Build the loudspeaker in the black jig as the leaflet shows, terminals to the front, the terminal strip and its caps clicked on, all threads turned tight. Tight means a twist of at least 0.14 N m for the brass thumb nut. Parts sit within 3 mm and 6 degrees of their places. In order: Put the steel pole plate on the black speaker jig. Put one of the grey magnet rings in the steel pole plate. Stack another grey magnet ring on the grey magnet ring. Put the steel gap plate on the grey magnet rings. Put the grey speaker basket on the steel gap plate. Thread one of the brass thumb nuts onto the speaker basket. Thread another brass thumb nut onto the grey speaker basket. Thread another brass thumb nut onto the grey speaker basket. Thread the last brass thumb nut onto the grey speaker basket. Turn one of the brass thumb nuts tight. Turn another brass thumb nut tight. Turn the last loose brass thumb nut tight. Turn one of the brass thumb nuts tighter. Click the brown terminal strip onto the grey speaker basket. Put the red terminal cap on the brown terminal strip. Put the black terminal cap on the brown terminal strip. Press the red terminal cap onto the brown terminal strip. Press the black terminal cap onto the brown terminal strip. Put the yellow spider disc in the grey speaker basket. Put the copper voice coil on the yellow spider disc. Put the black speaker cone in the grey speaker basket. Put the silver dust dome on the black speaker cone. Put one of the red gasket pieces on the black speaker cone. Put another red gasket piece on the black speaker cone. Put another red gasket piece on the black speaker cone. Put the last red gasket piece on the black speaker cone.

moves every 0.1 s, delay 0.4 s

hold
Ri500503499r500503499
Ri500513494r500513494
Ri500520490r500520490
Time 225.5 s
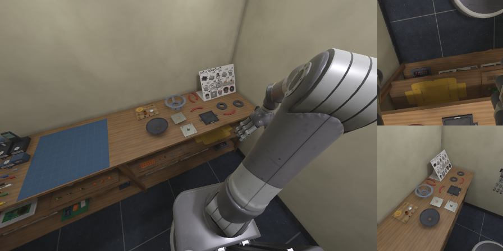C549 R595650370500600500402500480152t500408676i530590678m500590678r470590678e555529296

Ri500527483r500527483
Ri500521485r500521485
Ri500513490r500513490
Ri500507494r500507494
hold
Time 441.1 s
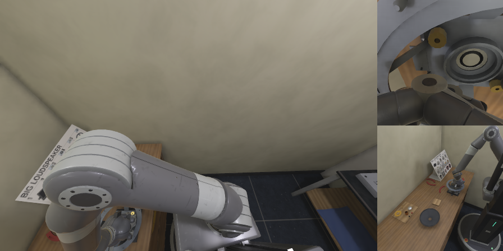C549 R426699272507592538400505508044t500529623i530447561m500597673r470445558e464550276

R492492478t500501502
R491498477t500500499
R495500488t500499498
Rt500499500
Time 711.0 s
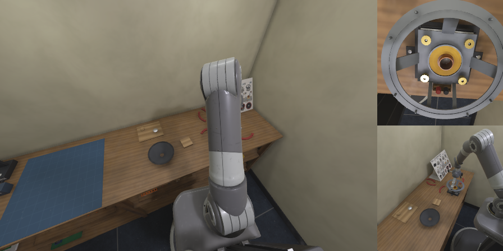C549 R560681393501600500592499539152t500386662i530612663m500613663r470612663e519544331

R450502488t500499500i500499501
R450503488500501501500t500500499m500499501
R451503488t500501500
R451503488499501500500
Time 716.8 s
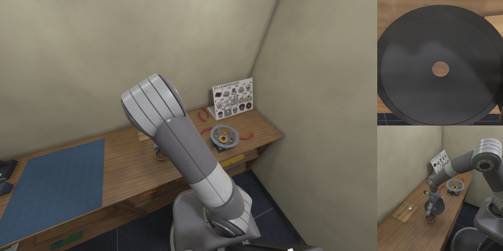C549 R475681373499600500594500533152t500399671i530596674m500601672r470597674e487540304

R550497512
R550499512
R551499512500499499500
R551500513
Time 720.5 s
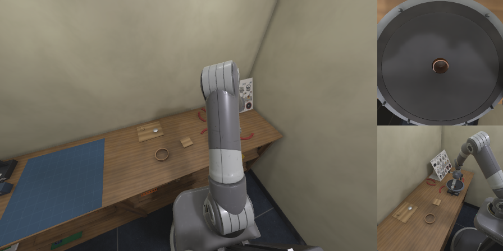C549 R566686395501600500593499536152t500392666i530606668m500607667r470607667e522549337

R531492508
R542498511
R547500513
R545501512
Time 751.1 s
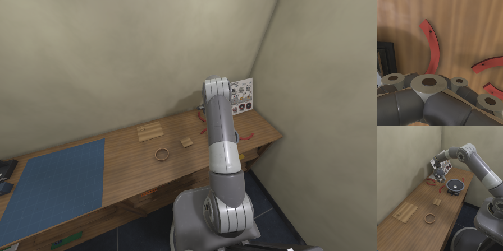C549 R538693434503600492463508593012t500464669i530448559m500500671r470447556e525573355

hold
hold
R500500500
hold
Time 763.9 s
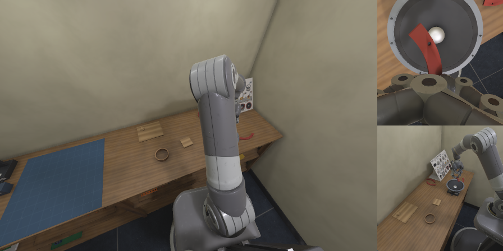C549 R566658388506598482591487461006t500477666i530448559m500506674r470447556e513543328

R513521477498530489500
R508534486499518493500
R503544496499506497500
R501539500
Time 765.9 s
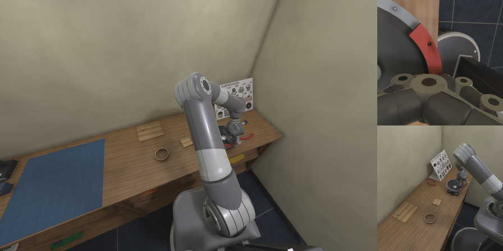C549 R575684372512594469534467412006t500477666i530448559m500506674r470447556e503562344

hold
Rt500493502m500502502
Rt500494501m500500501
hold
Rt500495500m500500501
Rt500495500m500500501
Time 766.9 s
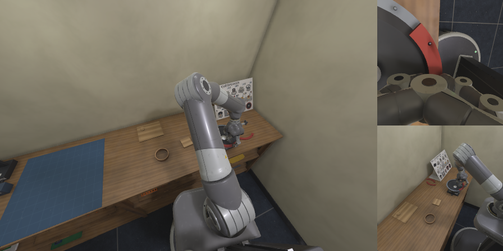C549 R575685372512594469534467412012t500471667i530448559m500506675r470447556e503562344

Rm500504502
Rm500505502
Rm500505502
hold
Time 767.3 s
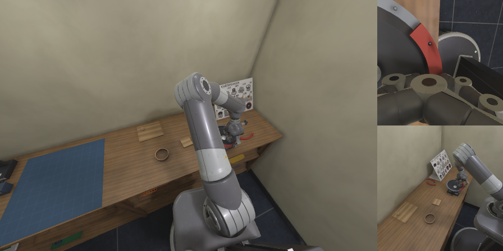C549 R575684372512594469534467412018t500465667i530448559m500507675r470447556e503562344

Rm500501500
Rm500497498
Rm500494498
Rm500495498
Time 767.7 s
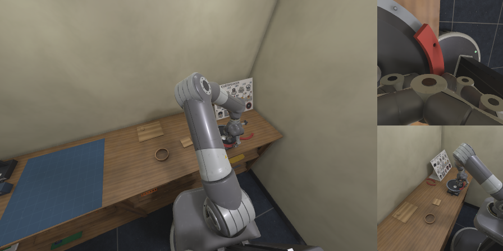C549 R575685372512594469534467412024t500464667i530448559m500512678r470447556e503562344

Rm500497499
R500497500t500498502m500498500
R501492499
R498486504500497501500m500500501
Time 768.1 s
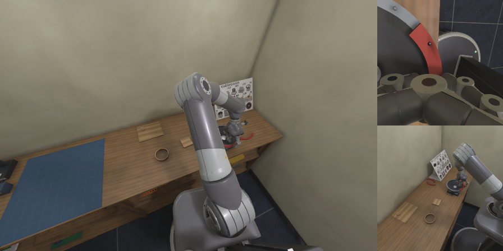C549 R575685372512594469534467412021t500464667i530448559m500509676r470447556e503562344

R492482516501492503500m500501501
R485484529503486505500
R480492540504481506500t500501500m500501500
R478498545504478506500
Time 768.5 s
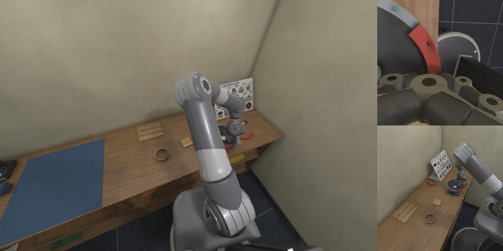C549 R575681372512595470536468413021t500462669i530448559m500507676r470447556e503560342

R477500547504477506500
R477500548505477506500
R477500548506477505500
R477500547506477504500
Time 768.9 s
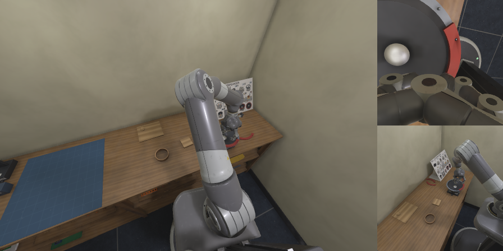C549 R568677386511597476557475422022t500462669i530448559m500508677r470447556e505557341

R476500547506477504500
R476501548506477504500
R477502548506477503500
R477504547506477502500
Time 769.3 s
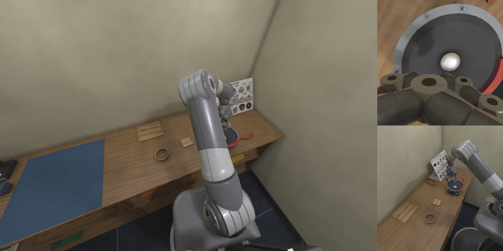C549 R557677410510599488585485449022t500463669i530448559m500508677r470447556e507560344

R477507547506477501500
R478511546506477501500
R479516545507477500500
R479522543507478500500
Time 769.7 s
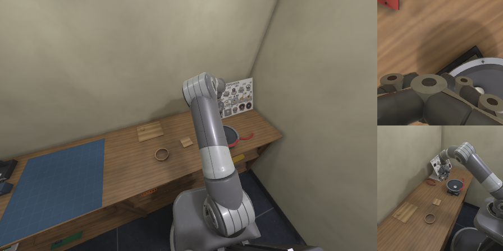C549 R546678431508600498598491481022t500463669i530448559m500508677r470447556e510566349

R480529540506480500500
R483536537505482499500
R486540533505485499500
R489539524505488499500
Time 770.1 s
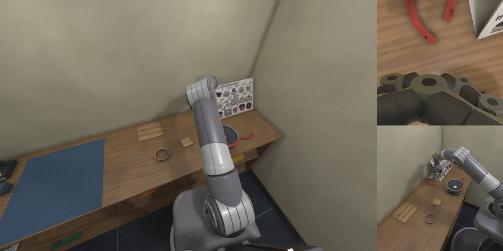C549 R538683449507599507599492510022t500463669i530448559m500508677r470447556e512577356

R494533513504493500500
R498523505
hold
R500502500501500500500
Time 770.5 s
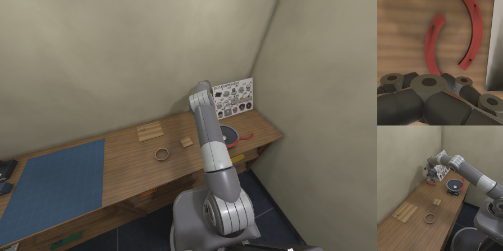C549 R531698464506599514593489534022t500463669i530448559m500508677r470447556e515595363

R500500499
hold
Rm500493495
hold
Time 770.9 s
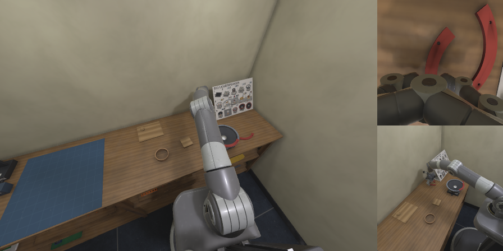C549 R529706466506598517592488538022t500463669i530448559m500508677r470447556e515599364

R500500500m500493495
hold
hold
hold
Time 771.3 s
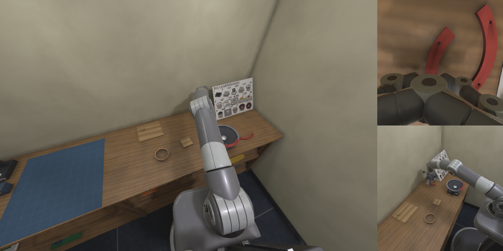C549 R529706466506598517592488538018t500463669i530448559m500505674r470447556e515599364

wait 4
R502505500499500502500t500499499
R504509501499500503500
R504510501499500502500
R500506500t500500499
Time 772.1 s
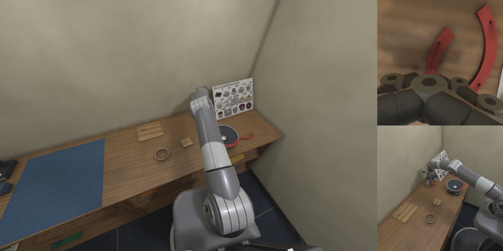C549 R529706466505598517592488538014t500463669i530448559m500500671r470447556e515599364

R498503499t500501499
hold
Rt500502499
hold
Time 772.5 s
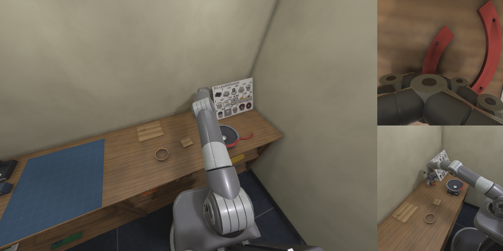C549 R530710466503599516592491538014t500462668i530448559m500500671r470447556e518602365

hold
Rt500508499
hold
Rt500508499
Rt500508499
Rt500508498
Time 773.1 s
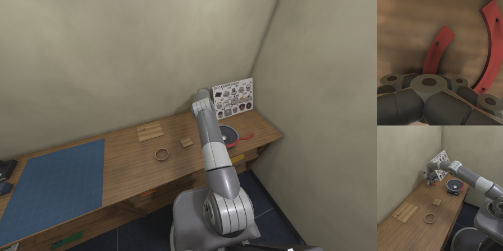C549 R530710466503599516592491538011t500465667i530448559m500500671r470447556e518602365

Rt500508498m500498499
Rt500508498m500495498
Rt500508498
Rt500508498
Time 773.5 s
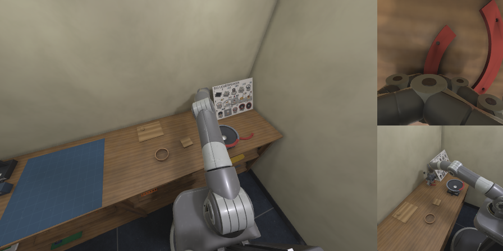C549 R530710466503599516592491538006t500472667i530448559m500502672r470447556e518602365

hold
R500501500
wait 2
R500501500
R500500500
R500499500
R500498500
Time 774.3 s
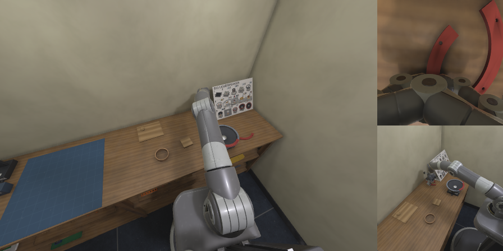C549 R530710466503599516592491538006t500475668i530448559m500504673r470447556e518602365

R500497500
R500496500
hold
hold
hold
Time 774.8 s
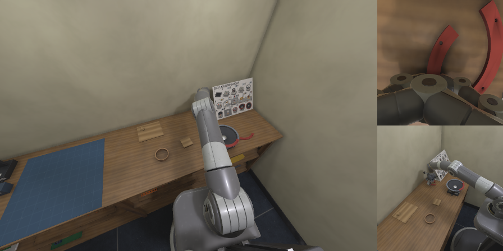C549 R530709466503599516592491538005t500476667i530448559m500505673r470447556e517601365

R500489500
R501476498
R502464490
R504459480500501500500
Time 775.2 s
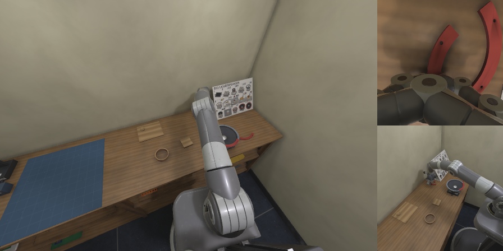C549 R530708466503599516592491538005t500476667i530448559m500505674r470447556e517601365

R505457471500501499500
R507460465
R507464460499501499500
R509469456499501498500
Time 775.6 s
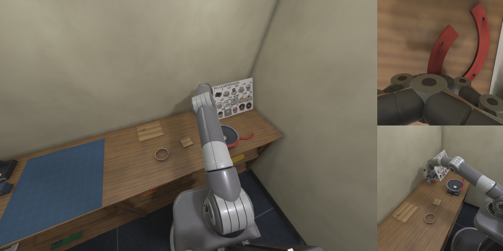C549 R531692460503599517592491537005t500476667i530448559m500505674r470447556e516587361

R509475452499501498500
R510481450499501498500
R510487449499501498500
R510492447499501498500
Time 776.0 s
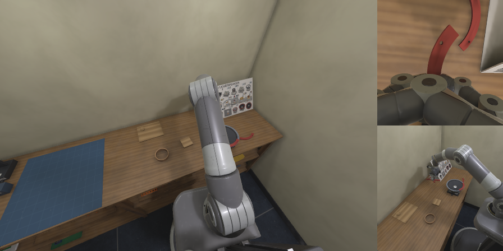C549 R535677442505598518592489537005t500476667i530448559m500505674r470447556e513563348

R511496446499502498500
R511499446499502498500
R511501447499501497500
R511502447499501497500
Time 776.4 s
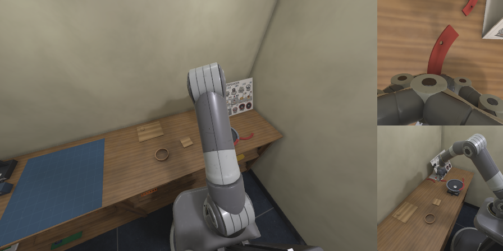C549 R539672420508598518593486535005t500476667i530448559m500505674r470447556e513547332

R510506448500501498500
R509512454500501498500
R506519471
R502523489
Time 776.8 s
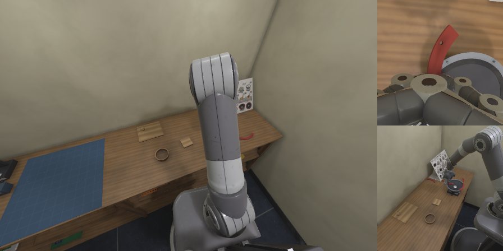C549 R543672399511598518593483534005t500476667i530448559m500505674r470447556e514537318

R501516498
hold
hold
hold
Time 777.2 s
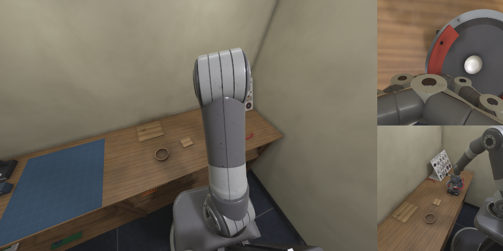C549 R546681386513597519593482533005t500476667i530448559m500505674r470447556e515535315

hold
hold
R499503500
R498506501500501499500
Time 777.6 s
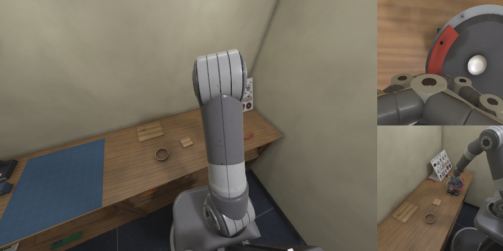C549 R546681386513597518593482533005t500476667i530448559m500505674r470447556e515535317

R499506501
R499504500
R501504499
R501505500
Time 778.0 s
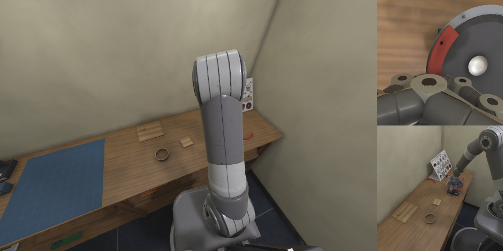C549 R545683386514597518593481532005t500476667i530448559m500505674r470447556e514536318

hold
hold
R500500500
hold
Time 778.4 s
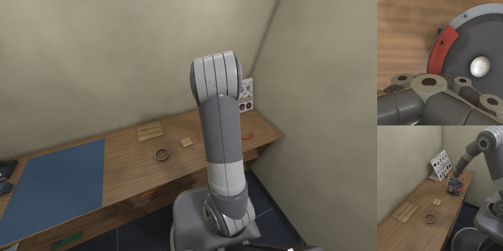C549 R545684386514597518593481532005t500476667i530448559m500505674r470447556e514537319

hold
hold
Rt500493502i500500499m500500501r500500499
Rt500495501m500499501r500500499
Rt500496499m500498500r500500499
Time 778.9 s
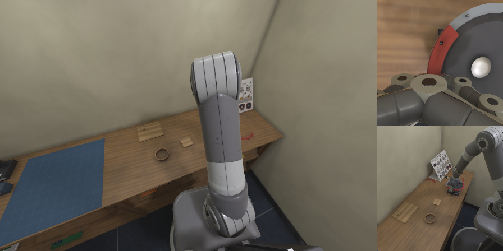C549 R545684386514597518593481532005t500476667i530448559m500505674r470447556e514537319

Rt500496499i500501499m500500501r500501499
Rt500496500m500501501
Rt500495500m500502502
Rt500495500m500504502
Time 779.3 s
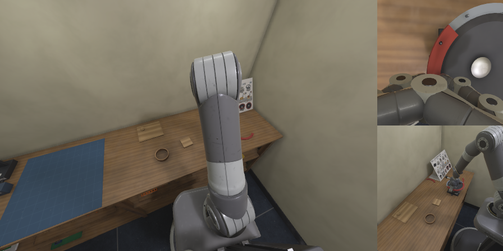C549 R545684386514597518593481532008t500472668i530448560m500504674r470446557e514537319

Rt500495500m500505502
Rm500505502
hold
Rm500499500
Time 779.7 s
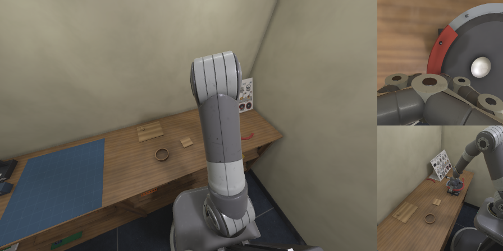C549 R545684386514597518593481532014t500467667i530448560m500505675r470446558e514537319

Rm500498499
R500499500t500498502
R501494500m500498499
R502488503
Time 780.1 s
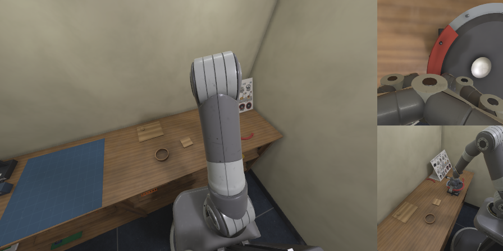C549 R545685386514597518593481532020t500464667i530448560m500508676r470446558e514537320

R501483515501499499500
R499482529502499499500
R498489542502500499500t500501500
R497497550502499499500
R496501554503499499500
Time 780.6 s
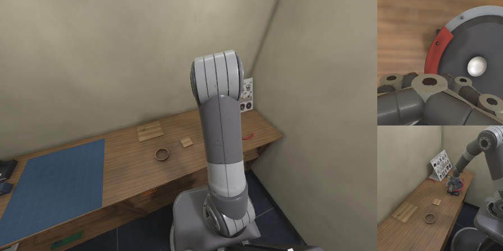C549 R546680389514597519592480533021t500462669i530448560m500506676r470446558e514536318

R496500554503499500500
R495500554503499500500
R496500554504499499500
R496501554504499499500
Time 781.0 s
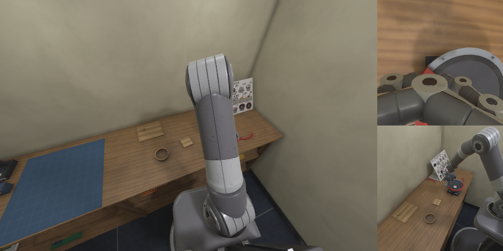C549 R545677409515596522592478533020t500463669i530448560m500506676r470446558e511542326

R496502554504499499500
R497505554504498499500
R496509553
R496514552504499500500
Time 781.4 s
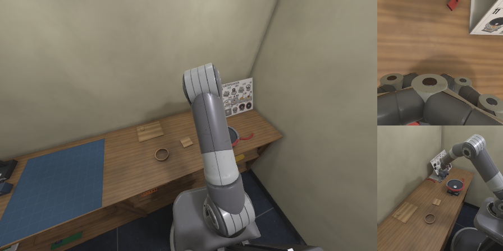C549 R543677433516595526591476533020t500463669i530448560m500506676r470446558e509554338

R496519551504499500500
R497526546504499499500
R499533542504499499500
R504538536
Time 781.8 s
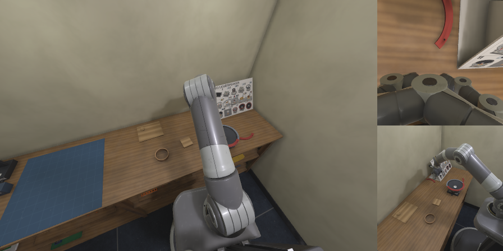C549 R541681457517594529591474533020t500463669i530448560m500506676r470446558e510570351

R511539529
R514534520
R512524512
R507512506502499500500
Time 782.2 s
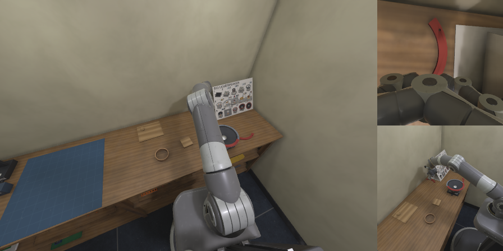C549 R541695475518593532590472533020t500463669i530448560m500506676r470446558e514593363

hold
R500500500
hold
hold
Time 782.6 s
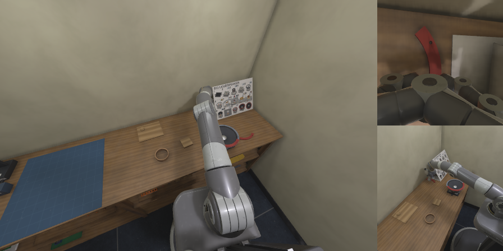C549 R546706481517593533590471533020t500463669i530448560m500506676r470446558e520608366

hold
Rt500497500m500498498
Rt500508499
Rt500508499m500498499
hold
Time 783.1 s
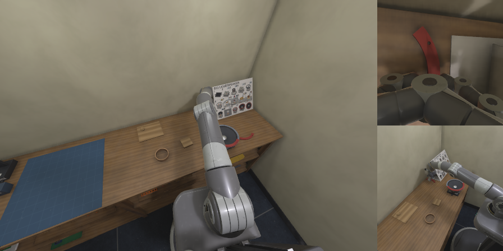C549 R546706481517593534590471534020t500462669i530448560m500506675r470446558e520607366

hold
hold
hold
hold
hold
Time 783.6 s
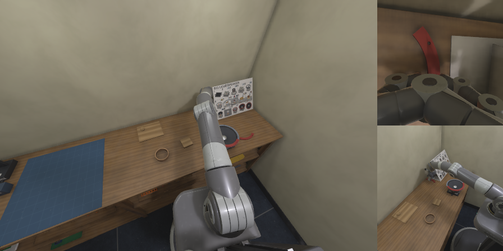C549 R546706481517593534590471534010t500470668i530448560m500504674r470446558e520607366

R502504500t500500499
R504509501
R503510501
R501507500t500500499
R500503500t500501499
R499501499
Rt500501499
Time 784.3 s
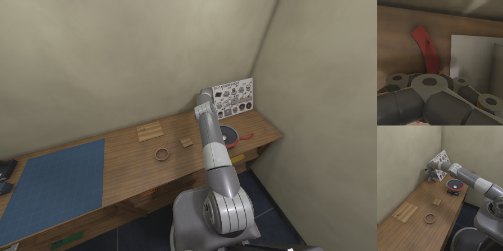C549 R547709482517593534590471534010t500470667i530448560m500504674r470446558e521610367

Rt500501499
Rm500500499
hold
Rt500507499
